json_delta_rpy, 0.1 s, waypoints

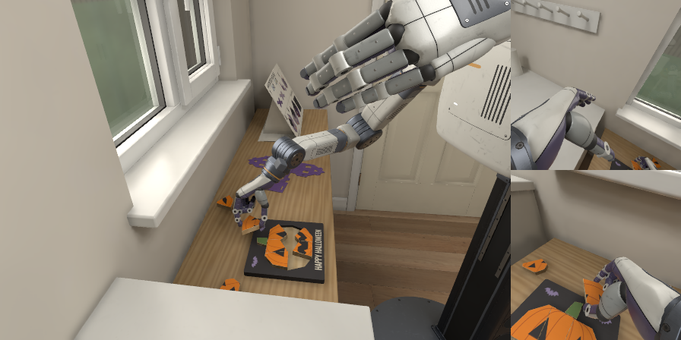R 568 -175 784, 11 41 -90, 97 -24 1, 30, tips 15 13 124, 15 73 125, 6 43 69, -10 41 61, -21 39 56. L 473 170 1268, 38 -66 -65, -89 -44 -8, 96, tips 15 12 123, 21 -106 124, 4 -106 125, -13 -107 122, -28 -104 102. Base. Camera 627 503 1355, -11 -85 -51, -99 15 -5

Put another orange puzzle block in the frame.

{"right": {"position": {"x": -70.7, "y": 0.7, "z": 0.0}, "rotation": {"roll": -0.1, "pitch": -0.2, "yaw": -37.7}, "grip": 0.16, "thumb": {"thumb_x": 0.2, "thumb_y": 4.1, "thumb_z": 0.0}, "index": {"index_x": 0.5, "index_y": -5.1, "index_z": -0.7}, "middle": {"middle_x": 0.0, "middle_y": 0.0, "middle_z": -0.1}, "ring": {"ring_x": -0.1, "ring_y": -0.4, "ring_z": 0.5}, "little": {"little_x": 0.7, "little_y": 0.0, "little_z": 0.9}}, "left": {"position": {"x": -0.1, "y": 0.5, "z": -1.0}, "rotation": {"roll": 0.0, "pitch": 0.0, "yaw": 0.1}}, "base": {"forward": -0.3, "left": 0.1, "turn_left": 0.0}}
